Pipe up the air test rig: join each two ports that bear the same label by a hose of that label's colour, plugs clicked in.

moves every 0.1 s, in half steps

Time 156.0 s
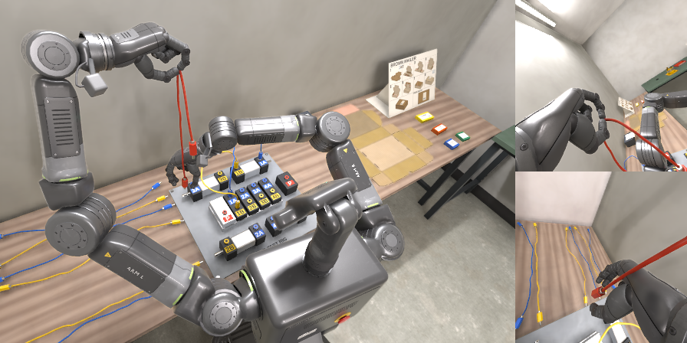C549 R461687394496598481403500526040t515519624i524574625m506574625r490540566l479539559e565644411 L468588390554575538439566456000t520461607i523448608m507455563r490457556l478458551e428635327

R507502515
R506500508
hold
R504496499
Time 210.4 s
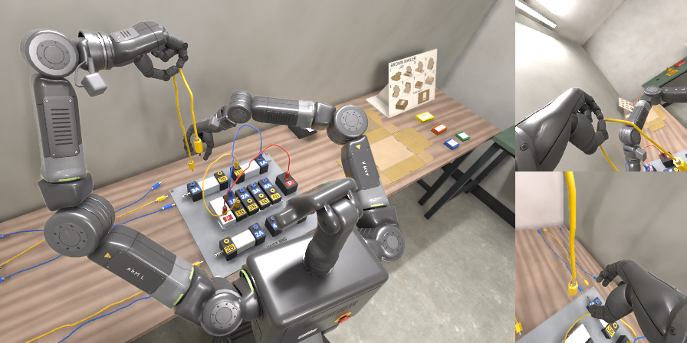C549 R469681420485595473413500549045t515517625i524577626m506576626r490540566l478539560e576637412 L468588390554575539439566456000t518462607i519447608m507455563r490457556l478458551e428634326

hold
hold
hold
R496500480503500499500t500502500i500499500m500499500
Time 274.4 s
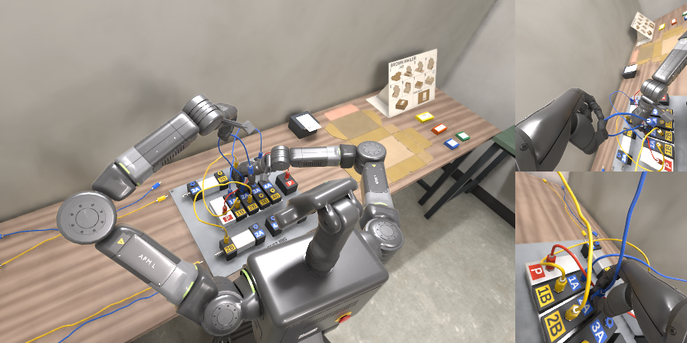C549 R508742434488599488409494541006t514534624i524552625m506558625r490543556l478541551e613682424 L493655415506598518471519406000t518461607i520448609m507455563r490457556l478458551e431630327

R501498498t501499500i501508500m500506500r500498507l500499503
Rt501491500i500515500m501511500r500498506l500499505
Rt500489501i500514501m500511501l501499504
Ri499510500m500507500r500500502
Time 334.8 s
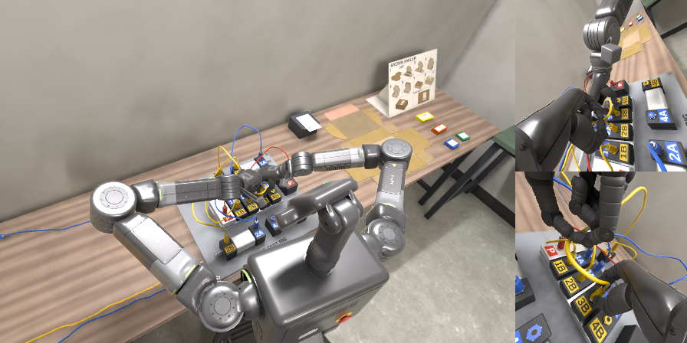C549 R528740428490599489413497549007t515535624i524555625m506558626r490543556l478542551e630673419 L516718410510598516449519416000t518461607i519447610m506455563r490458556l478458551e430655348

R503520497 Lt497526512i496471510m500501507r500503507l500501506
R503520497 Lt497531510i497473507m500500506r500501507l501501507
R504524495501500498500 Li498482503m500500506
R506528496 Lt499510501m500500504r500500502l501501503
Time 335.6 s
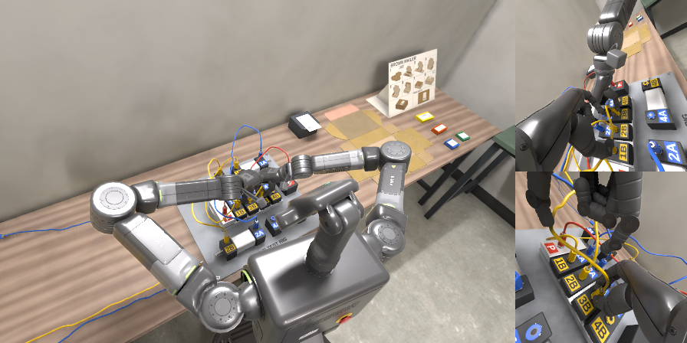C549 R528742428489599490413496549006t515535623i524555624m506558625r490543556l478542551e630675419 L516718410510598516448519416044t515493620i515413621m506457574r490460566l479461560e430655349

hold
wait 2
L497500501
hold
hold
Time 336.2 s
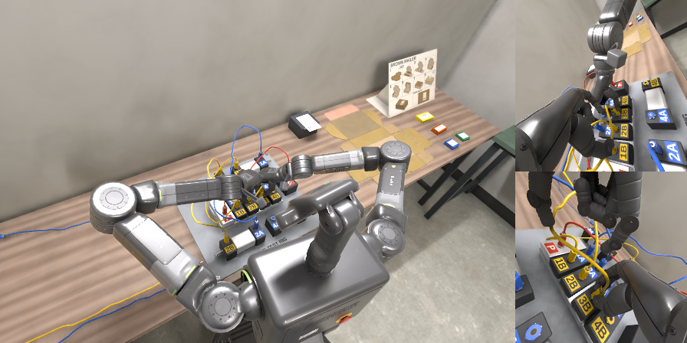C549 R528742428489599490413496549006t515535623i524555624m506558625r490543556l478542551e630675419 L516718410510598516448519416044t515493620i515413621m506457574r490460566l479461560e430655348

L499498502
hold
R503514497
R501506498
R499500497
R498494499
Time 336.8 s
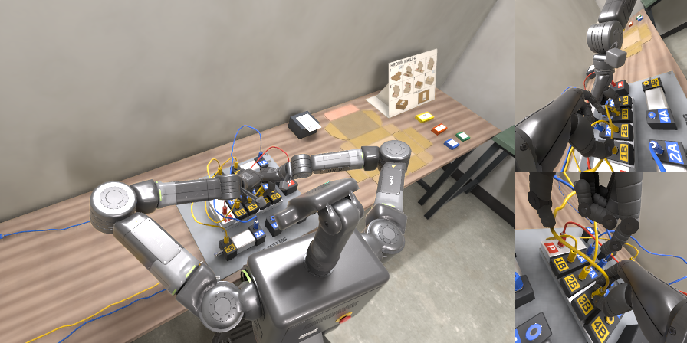C549 R528742428490599490413497549007t515535623i524555624m506558625r490543556l478542551e630675419 L516718410510598516449519416044t515493620i515413621m506457574r490460566l479461560e430655348

hold
Rt502517494i497492497m499490495
Rt501515495i498493498m500491496
R499496497t501514496i498494498
Rt501512496i499495498m500493497 L499494497
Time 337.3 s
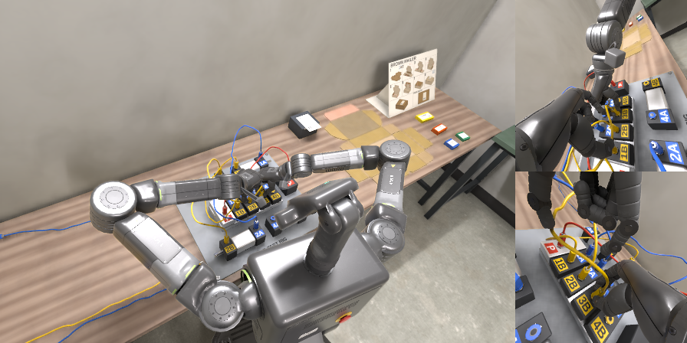C549 R528742428491599489413497549007t515534624i524556625m506558625r490543556l478542551e629674419 L516718410510598516448519416044t515493620i515413621m506457574r490460566l479461560e430655348

Rt500504499i499498499m499498499 L499474496e503478492
Rt500500499i500501500m499501500 L499448496e505460485
R501498498t500499500i500501500m500502500 L498420495e505440472
Rt500499500i500502500m500502500 L494398494e507434462
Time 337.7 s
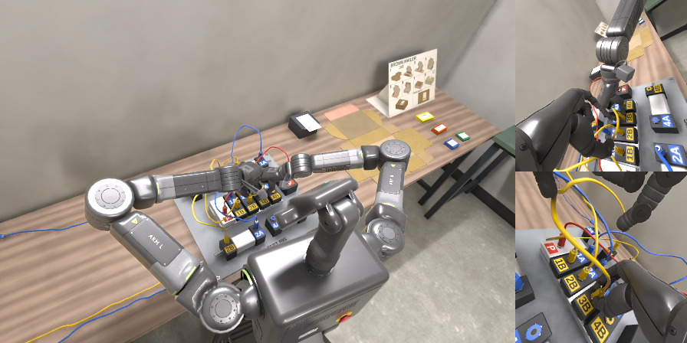C549 R528742428491599489413497549011t515532624i524557625m505560625r490543556l478542551e629674419 L516706410510598516449519416044t515493620i515413621m506457574r490460566l479461560e430647345

Rt500498500i500503500m500503500 L486388487e499440449
R500496500t500495500i500508500m500507500r500499501l500499501 L473394480e489458441
R506478508t500493500i500511500m501509500r500498504 L455400478500496500500e480474436
R511460517t500495500i499509500m501506500r500499503l501498505 L439414481498488499500e474488434
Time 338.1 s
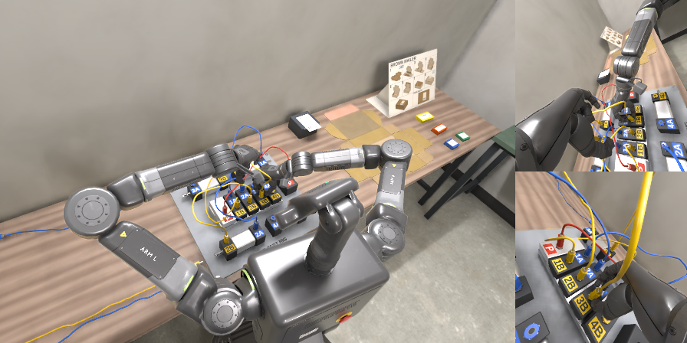C549 R528739430491599489413497549025t515527624i524567625m506568625r490541559l478541552e630673418 L509684406510598517450519415044t515493620i515413621m506457574r490460566l479461560e429638333

R519442517i499504501r500499507l501499504 L419438489496478499500e473500438
R530430511t500499501l501498504 L406466497494470500500e475508445
R543418492i500499500r500499505l501499503 L399484505492464499500e478510452
R556414473r500500502 L400496508492462499500e482512460
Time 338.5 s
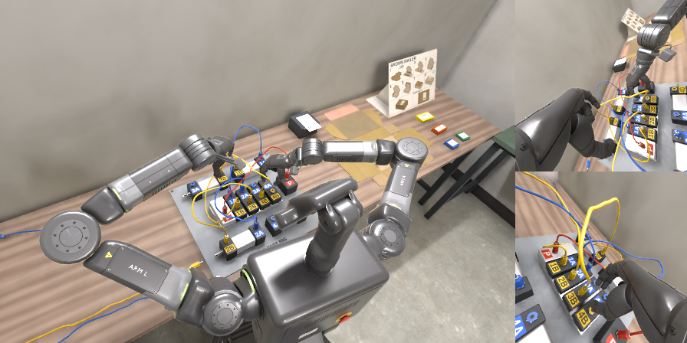C549 R536724430490599489413497549029t515525625i524568626m506569625r490540565l479538558e637667414 L489678406508599514471516406044t515493620i515413621m506457574r490460566l479461560e423639321

R559406465l500500502 L402498508491462501500e486512468
R554402468r500500501 L402498508493462502500e489510471
R541394478 L399500509493462502500e490510473
R525390490l500501501 L399504509492462499500e491510478
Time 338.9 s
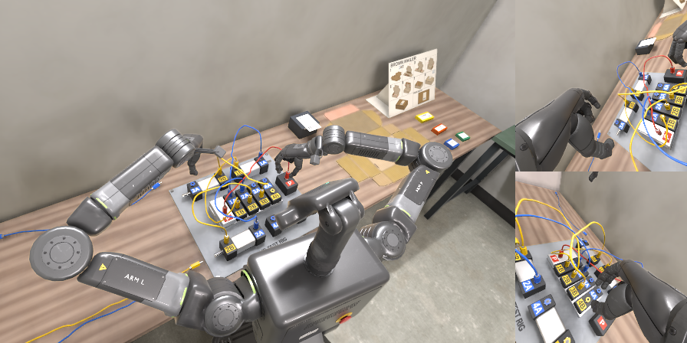C549 R546703425490599490413496549028t515525625i524568625m506569625r490540566l479538559e648662406 L468678407504599510498510401044t515493620i515413621m506457574r490460566l479461560e421641314

R510386501 L394512512492462499500e491512482
R495388509498498499500 L394522512493464502500e490516486
R464402513494492500500 L395538510493466502500e489522490
R433424517491488501500 L401548510494470500500e490522492
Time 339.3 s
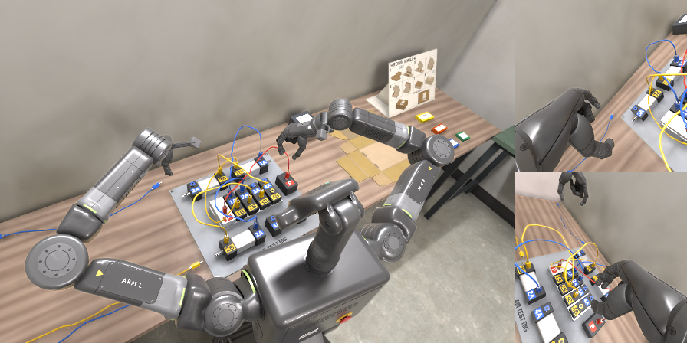C549 R542682427490599487411498546028t515525625i524568625m506569625r490540566l478539560e645654406 L446684409503600505523504403044t515493620i515413621m506457574r490460566l479461560e419645311

R406456520491486501500 L408562510496472501500e489524494
R390480523489484502500 L414570510496476501500
R387494522489482502500e389484546 L419576508496478501500
R391500521490484503500e389492538 L421578507496480501500
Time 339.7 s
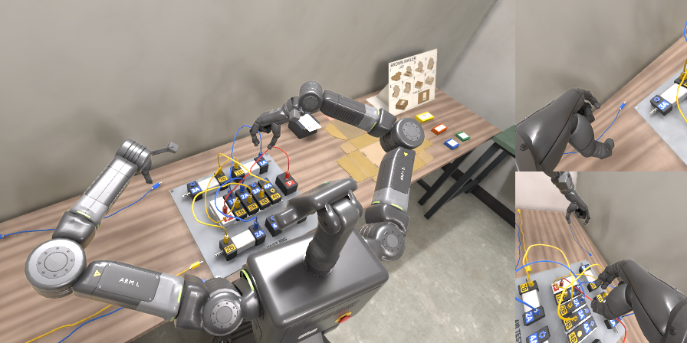C549 R519678431492597477406501535028t515525625i524568625m506569625r490540566l478539560e623648416 L427700411503600502540501408044t515493620i515413621m506457574r490460566l479461560e416651310

R396500519490484505500e391504532 L424576505497480501500
R403500517490486505500 L424576505497480501500
R428498513494490504500 L426576506497480501500e491540514
R453498507497494501500 L426576506496482501500
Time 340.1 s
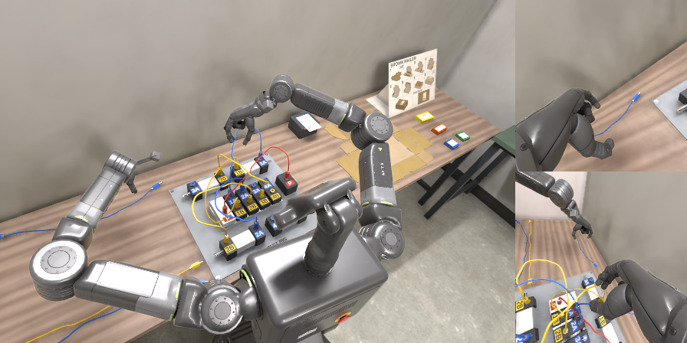C549 R500678434493595471403501526028t515525625i524568625m506569625r490540566l478539560e602649421 L410717412503600500553498415044t515493620i515413621m506457574r490460566l479461560e415657312

R480496504 L426578506496480501500
R497498501499500502500 L427574509497480501500
R504498499499500502500 L430572507497482501500
L436566507497484501500
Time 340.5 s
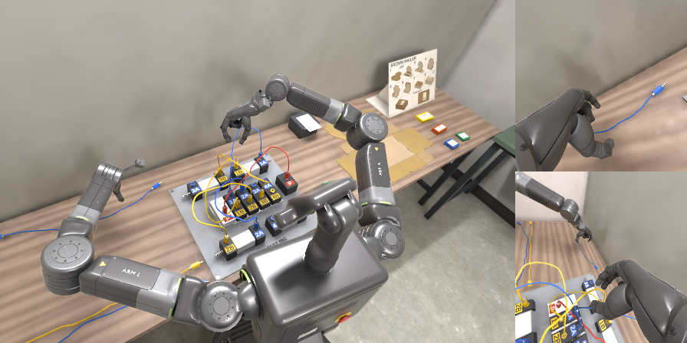C549 R498678434493595470403500525028t515525625i524568625m506569625r490540566l478539560e598650421 L394733413503600497564495423044t515493620i515413621m506457574r490460566l479461560e414664318

L450552504499486502500
L468532501500490500500e504510520
L485512501
hold
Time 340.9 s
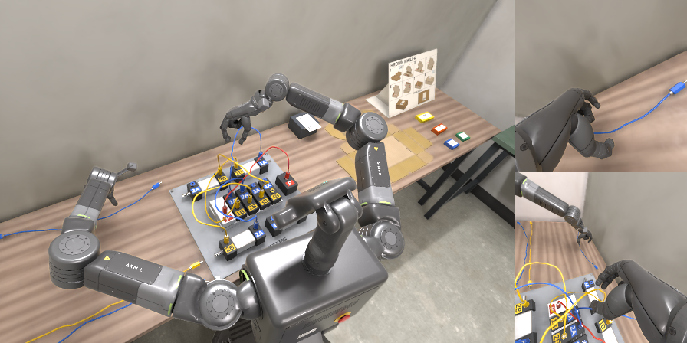C549 R498678434493595470403500525028t515525625i524568625m506569625r490540566l478539560e598650421 L388739414504600497568495427044t515493620i515413621m506457574r490460566l479461560e415667322

hold
hold
L503498499
hold
R504498499 L505498498
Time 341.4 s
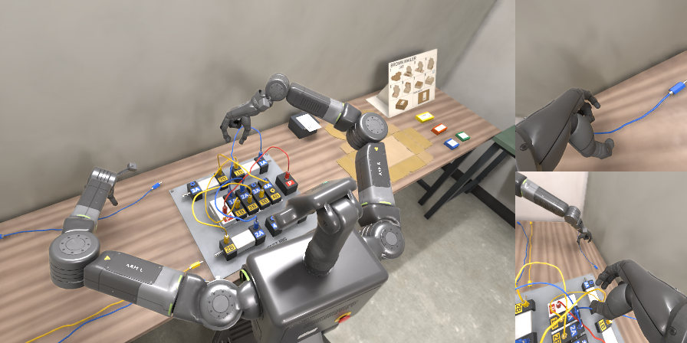C549 R498678434493595470403500525028t515525625i524568625m506569625r490540566l478539560e598650421 L388740414504600497568495427044t515493620i515413621m506457574r490460566l479461560e415667322

R507500498
hold
R504498499
L503496499
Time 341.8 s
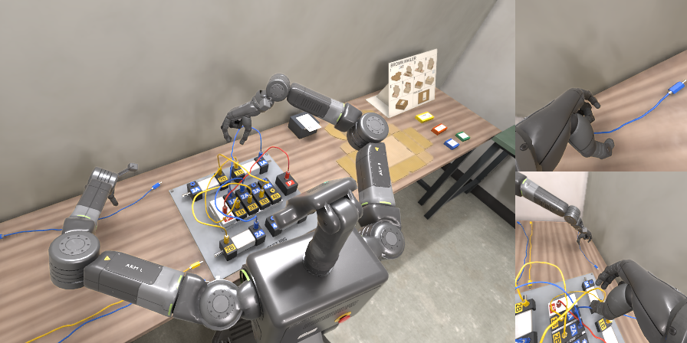C549 R499678434493595470403500525028t515525625i524568625m506569625r490540566l478539560e599650421 L388740414504600497568495427044t515493620i515413621m506457574r490460566l479461560e415667322

hold
Rt500495500i500505500m500505500 L503500499t501496494i500506491
Rt500492500i500509500m500508500 L503506499t502489486i501511486
L503518499t501489488i501511489
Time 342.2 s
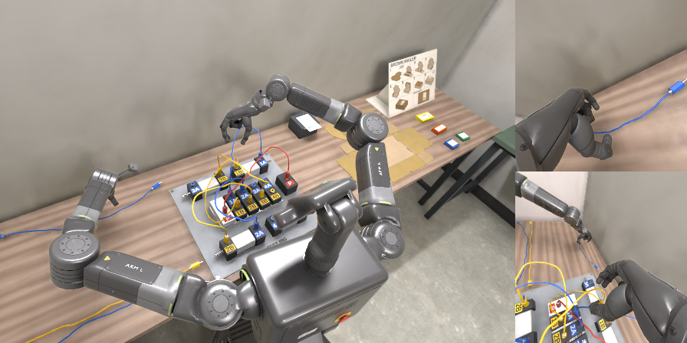C549 R499678434493595470403500525040t515519625i524575625m506575626r490540566l478539560e598650421 L388741414504600497568495427031t516485611i516422610m506457574r490460566l479461560e415667322

Ri500504500 L504528499t501490493i501510495e499522508
L504538499t501492498i501510499e499528508
L503546499t502490499i501505500
L503550499t501492500i501505500
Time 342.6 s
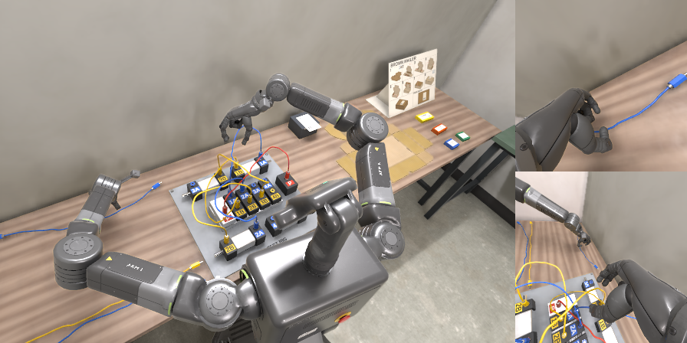C549 R499678434493595470403500525044t515517625i524577625m506577626r490540566l478539560e598650421 L388750414504600497568495427015t517474606i517432608m506457574r490460566l479461560e415672323

L503552499499500502500t499504500i500501500
L504548501t499503499i500505498m500500498r500499498l500500498
L502542501t500501500i500502500m500500501r500499500l500500499
L503534499t501497500m500500501r500500501
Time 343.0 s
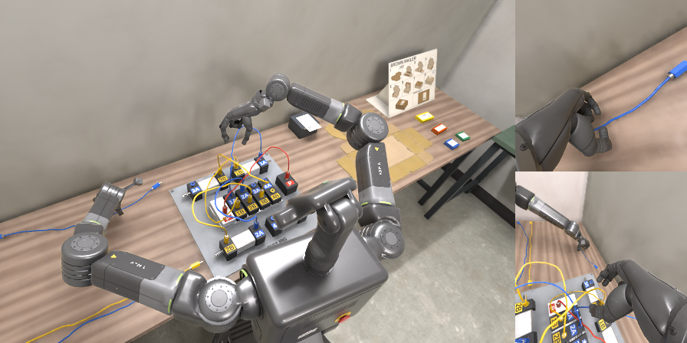C549 R499678434493595470403500525044t515517625i524577625m506577626r490540566l478539560e598650421 L388760414503600496568495427014t517475606i518435607m506457574r490459565l479461559e415677327

L503526499t501496500l500500501
L503520499t500498499i500502499r500501500
L503516499t500496498i501505498m500500497r500500497l500500498
L503514499t499500500i500501500m500499500r500500499l501500500
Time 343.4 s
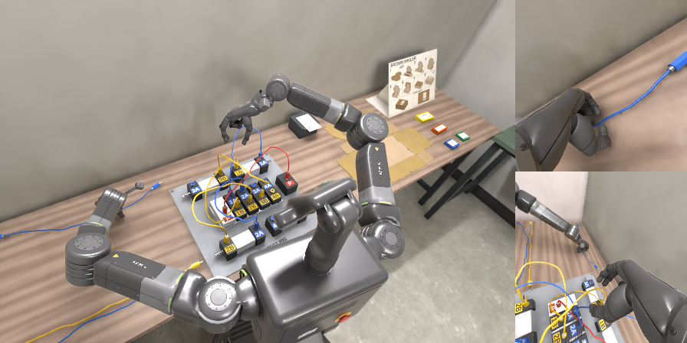C549 R499678434493595470403500525044t515517625i524577625m506577626r490540566l478539560e598650421 L388765414503600496568495427008t517471605i518438606m506457573r490460565l479461558e416680328

L503510499t500498500i500502500m500500499l501500500
L503504499t500500501i499497501m500500502r500500502l500500501
L503500499m500500501r500500501
hold
hold
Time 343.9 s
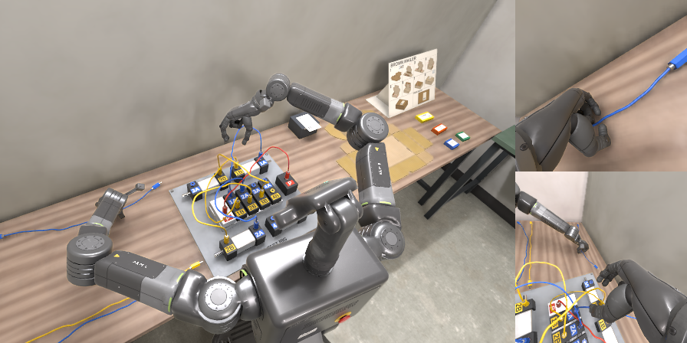C549 R499678434493595470403500525044t515517625i524577625m506577626r490540566l478539560e598650421 L389767414503600496568495427009t517470606i518436607m506456574r490460566l479461559e416680328

Lt500498500i500502501
Lt500495500i500504501
hold
Li500505500
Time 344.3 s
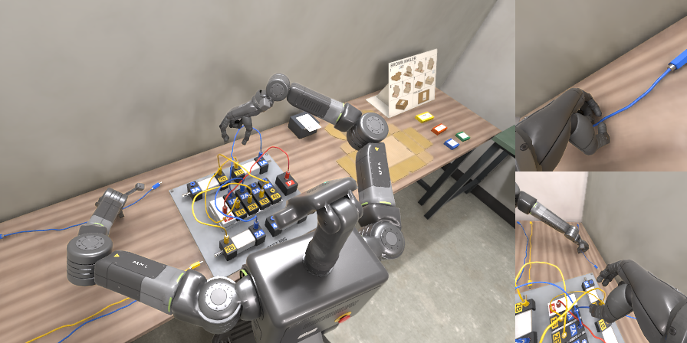C549 R499678434493595470403500525044t515517625i524577625m506577626r490540566l478539560e598650421 L388766414503600496568495427003t517466606i518439608m506456574r490460566l479461559e416680328

Lt500498500i500505500
Li500505500
Lt500498500i500505500
Lt500498500i500505500
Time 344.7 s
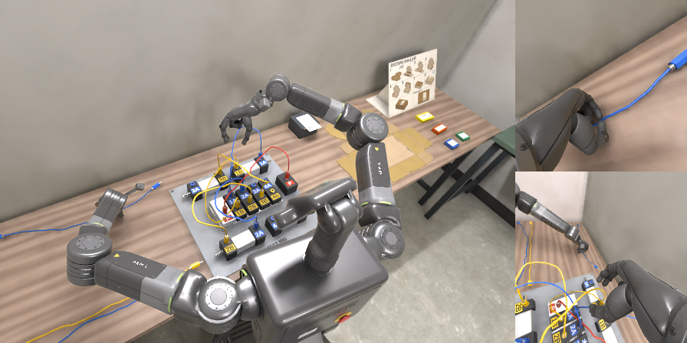C549 R499678434493595470403500525044t515517625i524577625m506577626r490540566l478539560e598650421 L388767414503600496568495427000t517464606i519445608m506456574r490460566l479461559e416680328

Lt500497500i500505500
Lt500497500i500504500
Lt500496500i501504499
Lt500496500i501505499
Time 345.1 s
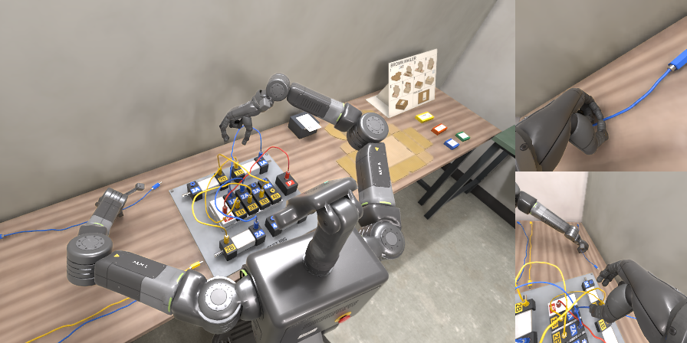C549 R499678434493595470403500525044t515517625i524577625m506577626r490540566l478539560e598650421 L388766414503600496568495427000t517462607i519448608m506456574r490460566l479461559e416680328

L503496499t500500499i500503499
L503476499t500496497i500504497m500500499r500500499e499486497
L503448499t501492495i501507495m500500497r500500497l501499498e496472488
L503412499t501490495i502508495e493460478
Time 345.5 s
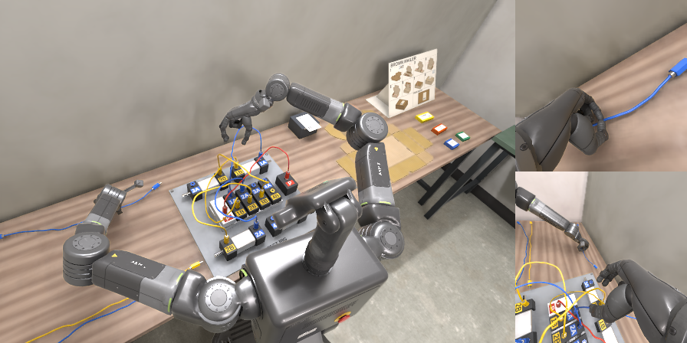C549 R498678435493595470403501525044t515517625i524577625m506577626r490540566l478539560e598650421 L388760414503600496568495427000t517462607i519448608m506456572r490460564l479460558e415678327

L505390498500502500500m500500497r500500497l501500497e492458474
L508380496503504499500m500500497r500500497l500500498e493454472
L512382496503508499500m500500497r500500497l500500498
L519382494504512499500m500500497r500500497l500500498
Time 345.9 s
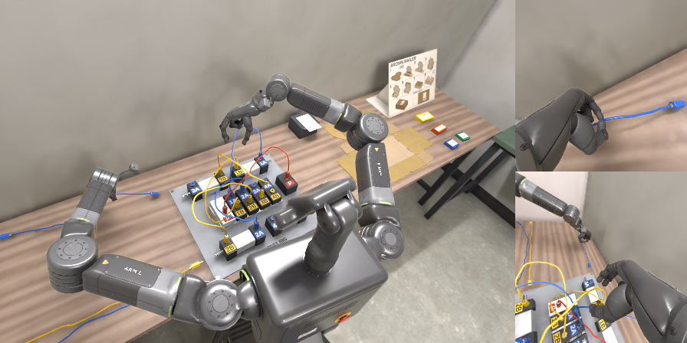C549 R499678434493595470403500525044t515517625i524577625m506577626r490540566l478539560e598650421 L390736413503600498565496424000t517462607i519448609m507456569r490460561l479460555e414668320

L526384492509516499500m500500497r500500497l500499498
L532388486511522498500m500500497l500499498
L539392484513528498500m500500497r500499498l500499498
L546398482518532498500m500500497l500499498e496486450
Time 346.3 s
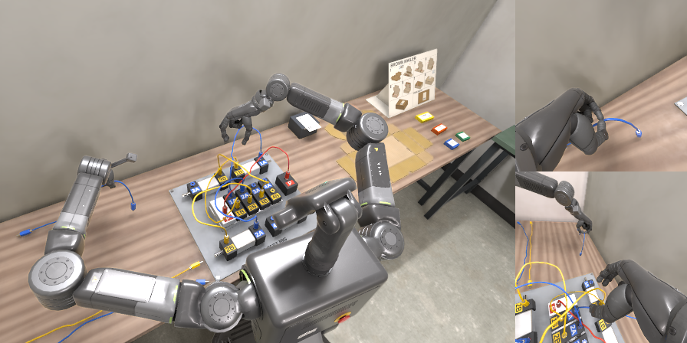C549 R499678434493595470403500525044t515517625i524577625m506577626r490540566l478539560e598650421 L397713411504600506551503414000t517462607i519448609m507456565r490460558l478459553e413664310

L549408481518534498500m500499498r500499499
L549412481518534498500r499499499l500499499
L549416481518534496500m500499499
L548414483518534496500r500499499
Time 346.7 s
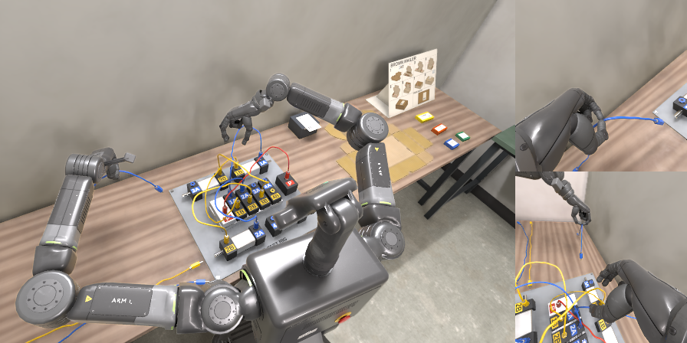C549 R499678434493595470403500525044t515517625i524577625m506577626r490540566l478539560e598650421 L407695408509598518528515405000t517462607i519448609m507455563r490459557l478458551e413664300

L546418482516532497500r500498499
L544424483516530497500
L541428485516528497500
L539434486513524498500
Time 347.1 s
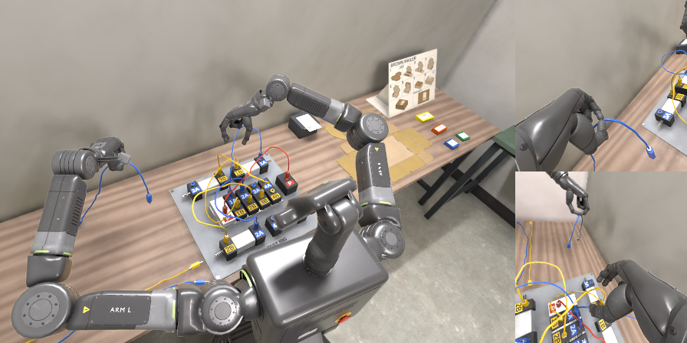C549 R499678434493595470403500525044t515517625i524577625m506577626r490540566l478539560e598650421 L416679406515595527508526404000t517462607i519448609m507455563r490457556l478458551e413664296

L536438487511522500500e503488492
L534442488509520499500
L531446490509518499500
L529450489509516499500
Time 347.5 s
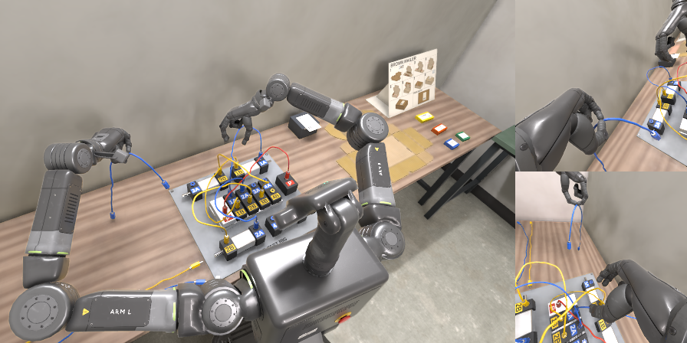C549 R499678434493595470403500525044t515517625i524577625m506577626r490540566l478539560e598650421 L422668404519593531495533406000t517462607i519448609m507455563r490457556l478458551e413662295

L531446490509516499500
L536436487510518497500i502509494
L543426485511522498500
L551412482513526498500
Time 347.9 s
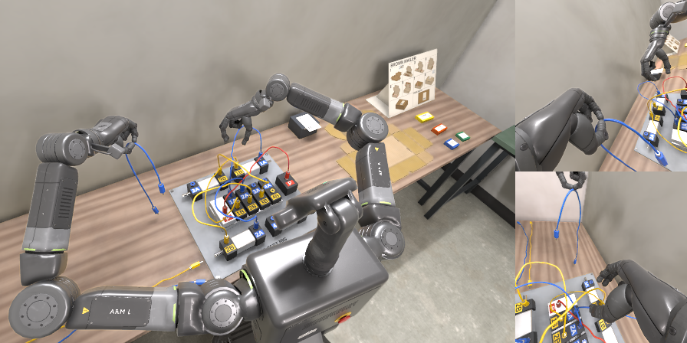C549 R499678434493595470403500525044t515517625i524577625m506577626r490540566l478539560e598650421 L430654401525590535482540410000t517462607i519448609m507455563r490457556l478458551e413660296

L556406479513526498500
L558400480515528499500e508468520
L558400480515528499500e510462525
L558398480516528497500e512464527
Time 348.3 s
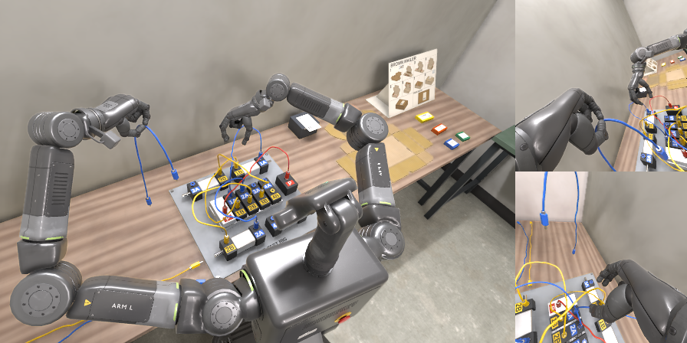C549 R499678434493595470403500525044t515517625i524577625m506577626r490540566l478539560e598650421 L442633398533586539465549420000t517462607i519448609m507455563r490457556l478458551e415654301

L558400480514528496500e513464530
L555402481513528498500
R499498496 L555404481513526498500
R484502490500504500500 L553410482513524498500
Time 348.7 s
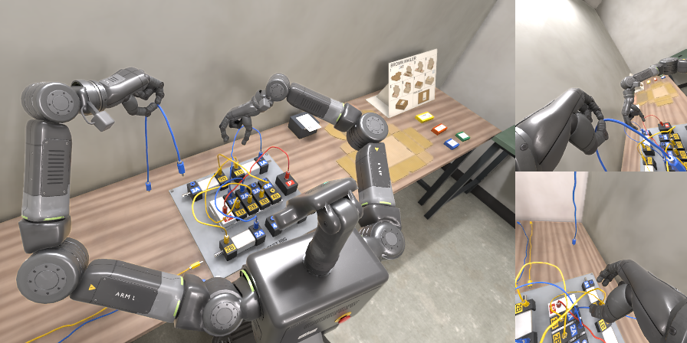C549 R498678434492595470403500526044t515517625i524577625m506577626r490540566l478539560e598650421 L454613394542581540451557434000t517462607i519448609m507455563r490457556l478458551e418646308

R466502482500510500500 L550416484513522498500
R448502473500514500500 L543426485511520498500
R437504468502516501500e457476489 L539432486511520498500
R436504465502516501500e454474486 L534440488509516499500e522478541
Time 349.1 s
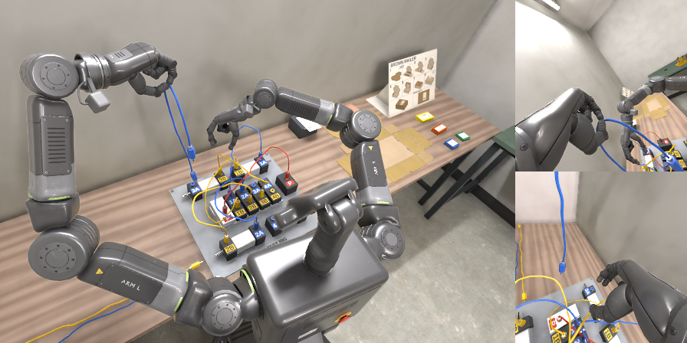C549 R486679429490595471406501535044t515517625i524577625m506577626r490540566l478539560e591647420 L462598392549578540443563447000t517462607i519448609m507455563r490457556l478458551e422639316

R438504466500518500500e452476485 L531448490507514498500e521484543
R437504468499518502500e448480484 L528458493504512499500e520488539
R440504471499516502500e447480482 L523466493504510499500e517490531
R450502474502514501500e455484482 L519472494504506499500e514492522
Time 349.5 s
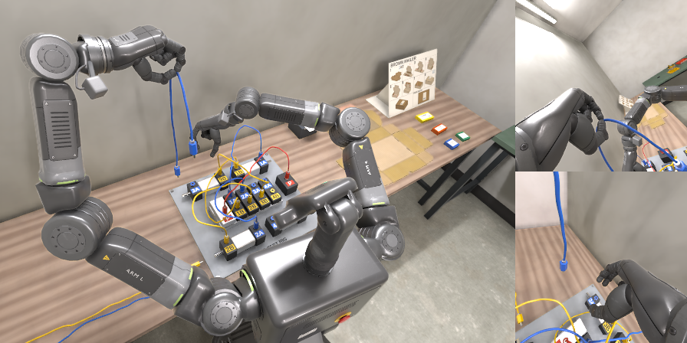C549 R473680422486595472411501546044t515517625i524577625m506577626r490540566l478539560e581642416 L467590390553576538439565454000t517462607i519448609m507455563r490457556l478458551e427635324

R465502479502510501500e465488486 L515480494504504499500e508492513
R483500488 L510486495e506494506
L507494498500502500500e502496501
hold
